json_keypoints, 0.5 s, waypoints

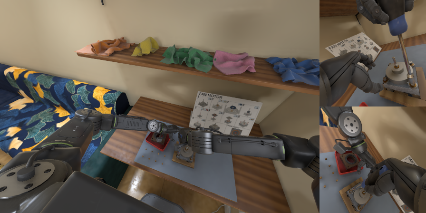R 405 5 248, -5 2 -100, 91 41 -4, 21, tips 13 20 105, 20 54 106, 4 55 105, -9 36 47, -18 35 43. L 478 30 138, -4 -46 -89, -63 70 -34, 49, tips 13 -8 104, 20 -70 106, 5 -70 105, -8 -34 55, -18 -33 50. Base. Camera 131 28 753, 66 23 -71, 33 -94 0
{"right": {"points": [410.5, 2.9, 367.4, 386.0, -3.3, 248.3, 423.6, 13.4, 246.8], "thumb": [12.9, 20.4, 104.6], "index": [20.3, 53.6, 105.6], "middle": [4.1, 55.0, 105.2], "ring": [-8.5, 35.9, 47.1], "little": [-18.1, 34.6, 43.0]}, "left": {"points": [483.0, 84.8, 245.0, 456.8, 54.0, 126.9, 500.0, 5.6, 150.0], "thumb": [12.6, -8.5, 104.5], "index": [19.7, -69.9, 105.6], "middle": [5.4, -70.1, 105.4], "ring": [-8.1, -33.9, 55.5], "little": [-18.0, -32.6, 50.0]}, "base": [0.0, 0.0, 0.000]}

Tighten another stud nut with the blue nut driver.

{"right": {"points": [406.8, 9.3, 367.3, 399.7, -8.9, 248.2, 402.4, 16.2, 246.9], "thumb": [13.7, 30.5, 102.6], "index": [19.8, 46.4, 103.7], "middle": [4.2, 50.8, 103.3], "ring": [-8.5, 35.7, 47.1], "little": [-17.8, 34.6, 43.0]}, "left": {"points": [483.3, 84.5, 244.2, 457.0, 54.1, 125.9, 500.5, 5.1, 149.3], "index": [19.7, -70.0, 105.6], "middle": [5.4, -70.2, 105.4], "ring": [-8.1, -33.8, 55.2], "little": [-17.9, -32.6, 50.1]}}
